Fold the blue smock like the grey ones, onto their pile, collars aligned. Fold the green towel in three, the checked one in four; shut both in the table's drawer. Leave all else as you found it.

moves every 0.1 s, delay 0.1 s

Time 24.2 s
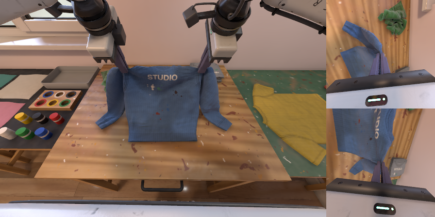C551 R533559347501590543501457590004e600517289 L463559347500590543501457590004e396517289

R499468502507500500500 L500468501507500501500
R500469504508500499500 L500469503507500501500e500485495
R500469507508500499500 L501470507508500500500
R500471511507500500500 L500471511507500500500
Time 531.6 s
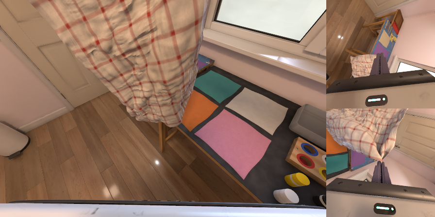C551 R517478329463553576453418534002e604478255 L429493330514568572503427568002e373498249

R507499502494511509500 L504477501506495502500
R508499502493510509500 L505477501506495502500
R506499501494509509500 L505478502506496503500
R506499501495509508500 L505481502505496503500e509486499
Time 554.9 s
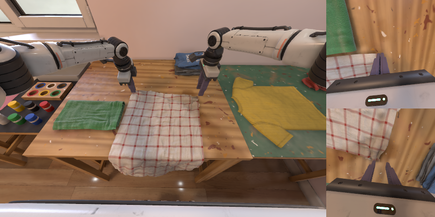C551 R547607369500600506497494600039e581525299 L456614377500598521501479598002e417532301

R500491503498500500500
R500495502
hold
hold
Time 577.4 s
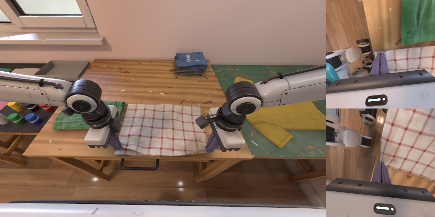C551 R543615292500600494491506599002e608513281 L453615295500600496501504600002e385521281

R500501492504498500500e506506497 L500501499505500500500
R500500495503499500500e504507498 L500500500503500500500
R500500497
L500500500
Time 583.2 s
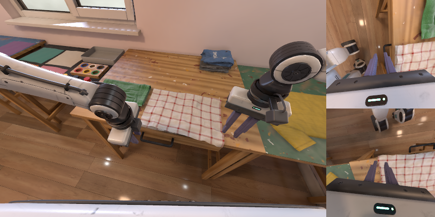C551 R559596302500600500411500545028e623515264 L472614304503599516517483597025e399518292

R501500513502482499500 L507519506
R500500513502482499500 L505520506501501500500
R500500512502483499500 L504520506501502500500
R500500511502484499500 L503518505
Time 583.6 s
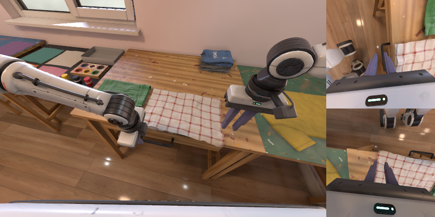C550 R560596307501600503402500519028e622515266 L475622307504598518520481596025e404523295

R500500509501486499500 L502515504502501500500
R500500508501488499500 L503513503
R500500506501491500500 L502510502
R500500504501494500500 L501507502
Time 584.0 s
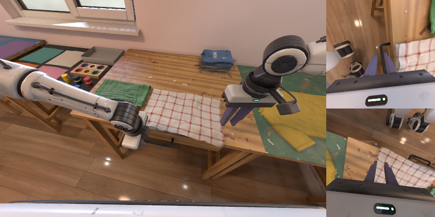C551 R560596311501600505400501499028e621515268 L477629309504598520521480596025e407528297

hold
hold
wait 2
L500500501
hold
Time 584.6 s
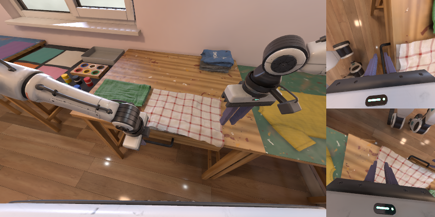C550 R560596312501600505400501496028e621516268 L477630309504598520521479596025e407529297

L500500501
hold
hold
R499500501500497500500 L500503501
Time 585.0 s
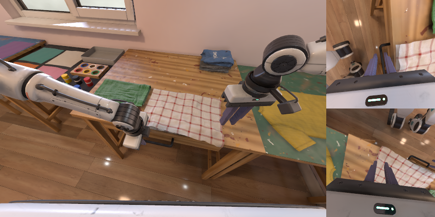C551 R560596312501600505400501496028e621516268 L477630310504598520521479596025e407529297

R499500503500494500500 L501506501
R499500505500491499500 L501510502e504504502
R499500505500489499500 L501514503e503507502
R498500506500487499500e498498503 L502516504e505509503
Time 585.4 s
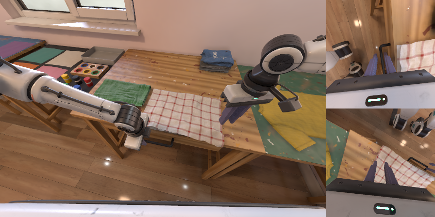C550 R559596313502600505401502485028e620516269 L477634310504598520521479596025e408531298

R498500507501485499500e497496503 L503518504501501499500e505510502
R498500507501484499500 L502518504
R498500507500484499500 L502518503500500500497
R499500507500485499500 L502514503
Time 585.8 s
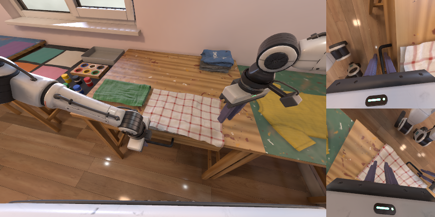C550 R558596316502600506407504463028e619515270 L478641312505598521521479595025e410535299

R499500507500485499500 L501510502500500500493
R499500506500486499500
R499500506500487499500 L500501500
R499500505500490500500
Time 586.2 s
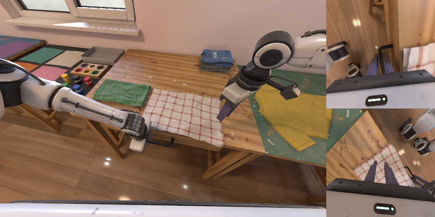C550 R558596319502600506417505444028e618515272 L478645313505598520521479595018e412538299

R499500503500493500500
hold
L500500500500500500497
hold
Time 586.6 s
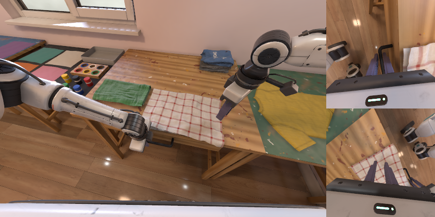C550 R558596320501600506423505437028e617516273 L478645313505598521521479595018e412538299

hold
L500500500500500500497
hold
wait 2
R500500501500497500500 L500500498
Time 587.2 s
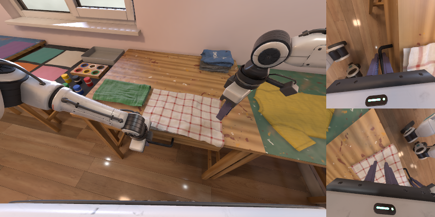C551 R558596320501600506423505437028e617516273 L478645313505598521521479595015e412538299

R500500502500495499500 L500500496
R500500503500493499500 L499501494499500499500
R499500504501491499500 L498501490498500499500
R499499505501489499500e497496502 L497501485
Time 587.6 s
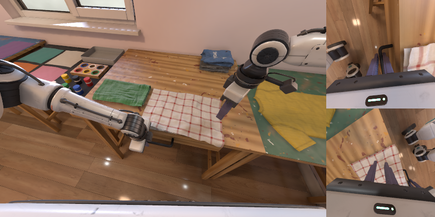C551 R558596321502600507428506430028e617516273 L478645312506598521521478595016e411539299

R499499506501487499500 L496501480497500500500
R499499506501484499500 L495501475496501499500
R499499507501483499500 L495501474496501499500
R498499508500483499500 L495502474495501499500
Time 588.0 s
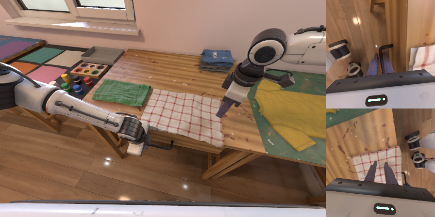C551 R557596324502600508448508415028e615515274 L477645307507598520520479596017e408539297

R498500508500483498500 L495502473494500498500
R498500509501483498500 L495502471493500497500
R498500510501483498500 L495502470493501497500
R499500511501483498500 L495502470492501497500
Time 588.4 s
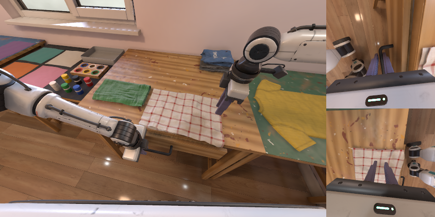C551 R556596328502600509469509405028e614516276 L476645301511598515520483596017e405540296

R499500510501482498500 L495503470492500497500
R498500510500482499500e495497504 L495503470492500496500
R498500510500483499500e494498505 L494503469492501496500
R498500510501483498500 L494503469492501496500
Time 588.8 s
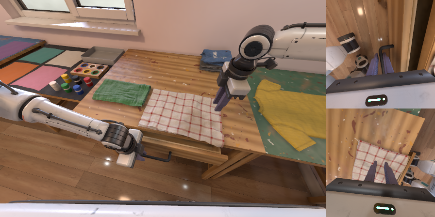C551 R556596333502600510495510401028e612516278 L475644294517598508520488597017e399540293

R498500509501483498500 L494504469493500496500e482512486
R498500509501483497500 L495504469493500496500e480513485
R498500510501483497500 L494504468492501496500
R499500509501483498500 L495504469492501496500
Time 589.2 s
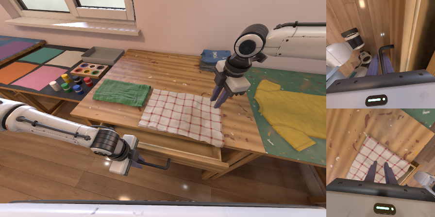C551 R555596337503599511522510403028e609516281 L473644286524597503521492598017e392543288

R499500509501483498500 L495504469493501496500e484509485
R498500508501484498500 L495504469493501496500e483513482
R497500508501486498500 L495504470493501496500
R498500507501488498500 L496503474494501497500
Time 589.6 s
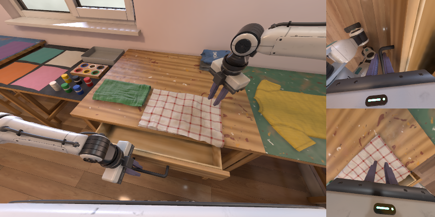C551 R554597341503599513545510411028e608517283 L472644278531595497521496598017e385546281

R499500505500490499500 L496503477494501498500
R499499504500492499500 L497503479495501498500
R500499502501495499500 L497503481
R500500501501498500500 L497503484496501500500
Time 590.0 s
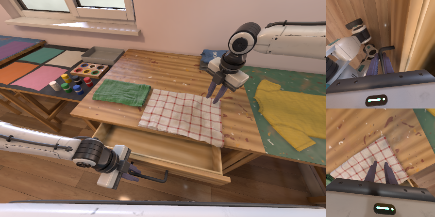C551 R554597344503599513558509419028e606518284 L471644273535593494521498598017e381547277

R500500500500499500500 L498503487
hold
hold
hold
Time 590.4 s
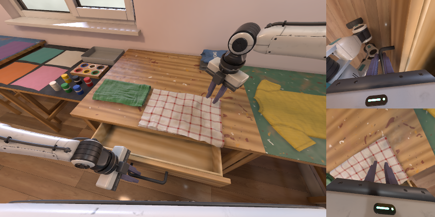C551 R554597344503599514559509420028e606518284 L471644273536593493521499598017e380547276

R499500501500499500500 L498503487
R498500503500497500500 L498503485496501500500
R497500504500496499500 L497503483
R496500504501496499500 L497503483
R496500504501496499500 L497503483496502500500
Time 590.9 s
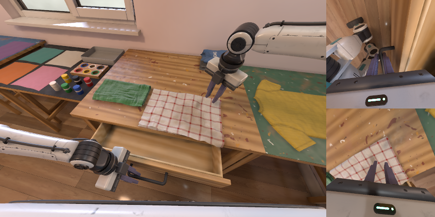C551 R553597345503599513563509422028e604518285 L471644271536593493521499598017e379547275

R497500505500496500500 L497503484
R497500505500496500500 L498503484496501500500e497506495
R497500504500496499500 L497503483
R496500504501496499500 L497503482496502500500
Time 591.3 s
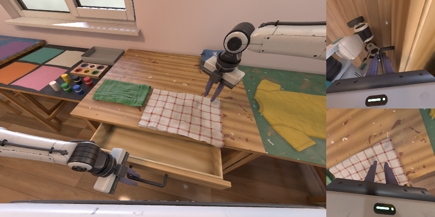C551 R552598347503599514567508426028e603519286 L470644270537592492521500598017e378547273

R496500504501497500500 L497503483
R497500504500497500500 L497503483e496505495
R497500504500496499500 L497503483496502500500
R497500504500496499500 L497502483
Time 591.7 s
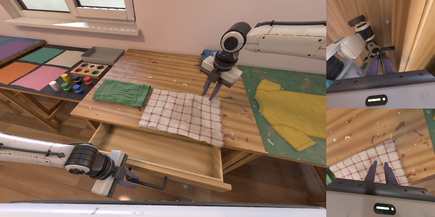C551 R550598349503599514571508430028e601519288 L470644268538592491522501598017e377548271

R497501504500496499500e494496503 L497502484
R497501504500496499500e495496502 L497502484496502500500
R496500504501496500500e496501503 L497502483
R496500504500496500500 L497502483
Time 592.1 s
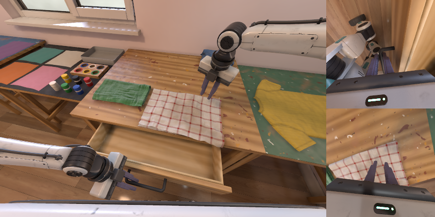C551 R549598352504599514575507434028e599518289 L470644266540591489523502597017e376549270

R497500504500496499500 L497502483
R497500504500496499500 L497502484496502500500
R497500504501497500500 L497502483
R497500504501497500500 L497502484496502500500
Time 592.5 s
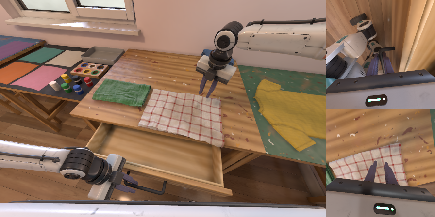C551 R548599354503599514579506439028e597519290 L469644263540591488523502597017e375549269

R497500504500496499500 L497502483
R496500504500496499500 L498502484
R496501504500496499500 L497502483496502500500e497505494
R497501504500496499500 L497502483e495505492
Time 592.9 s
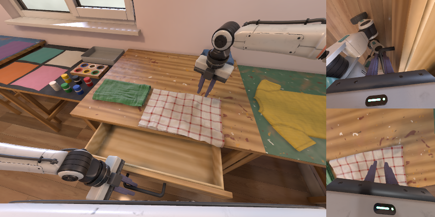C551 R546599356503599515582506443028e595520292 L469644262541590487523503597017e374549267

R496500503500496500500 L497502483e498504495
R496500504501496500500 L497502484497502500500e498502496
R497501504501496499500 L498502484496502500500e499503497
R497501504500496499500 L497502483
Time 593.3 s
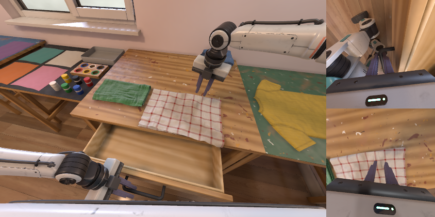C551 R545600358503599515586505449028e593520293 L468644259542590486524504597017e373550264

R496500504500496500500 L497502483496502500500
R496500503500496500500 L497502483
R496501503500497499500 L497502484
R497501503500497499500 L497502483496502500500
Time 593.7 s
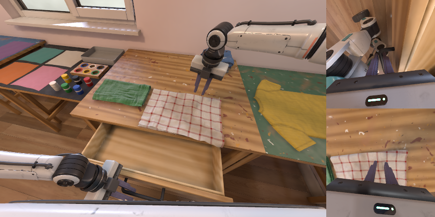C551 R543600359503599515589505454028e591521294 L468644257543589485524505597017e372550263

R497501503500496499500 L497502483
R496501504500496499500 L497502483
R496501504500496500500 L497502483
R496501503500496500500 L497502483496502500500
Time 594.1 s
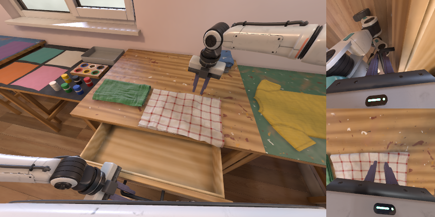C551 R542601361504599515591503459028e588522295 L467644255544588484524505597017e371550261

R497500503501496499500 L497502483
R496500504501496499500 L497502484
R496501504500496499500 L497502483496502500500
R496501504500496500500 L497501483
